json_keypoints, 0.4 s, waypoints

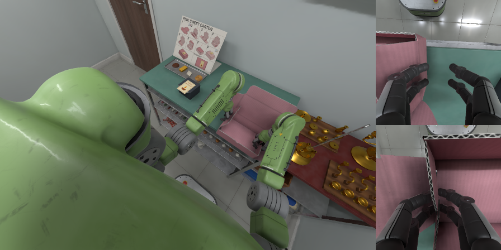R 537 -111 823, 1 0 -100, -2 100 0, 0, tips 18 -8 146, 18 5 146, -18 6 146, -18 -7 145. L 523 163 901, 6 1 -100, -3 100 1, 39, tips 19 29 146, 18 -26 146, -18 -28 146, -18 29 146. Base. Camera 84 43 1508, 38 31 -87, 64 -77 0
{"right": {"points": [536.6, -110.7, 943.2, 537.6, -120.9, 823.2, 537.1, -100.9, 823.2], "thumb": [18.4, -8.1, 145.7], "index": [18.4, 4.9, 145.8], "middle": [-18.4, 5.8, 145.5], "ring": [-18.4, -7.1, 145.5]}, "left": {"points": [515.9, 161.9, 1020.5, 522.1, 192.8, 901.0, 523.6, 133.9, 900.4], "thumb": [18.6, 28.7, 146.3], "index": [18.4, -26.3, 146.0], "middle": [-18.4, -28.1, 146.4], "ring": [-18.4, 28.9, 146.4]}, "base": [0.0, 0.0, 0.000]}

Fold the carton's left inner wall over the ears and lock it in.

{"right": {"points": [536.2, -110.2, 940.6, 536.7, -120.7, 820.6, 536.2, -100.2, 820.5], "thumb": [18.5, 8.1, 137.6], "index": [18.4, -19.0, 131.8], "middle": [-18.4, -19.1, 130.6], "ring": [-18.4, 18.1, 131.4]}, "left": {"points": [517.0, 120.7, 1014.5, 522.8, 153.4, 894.9, 524.5, 89.7, 894.5], "thumb": [18.6, 28.3, 146.2], "index": [18.4, -30.4, 146.7], "middle": [-18.4, -29.3, 146.4], "ring": [-18.4, 28.5, 146.3]}, "base": [-0.2, -0.1, 0.000]}
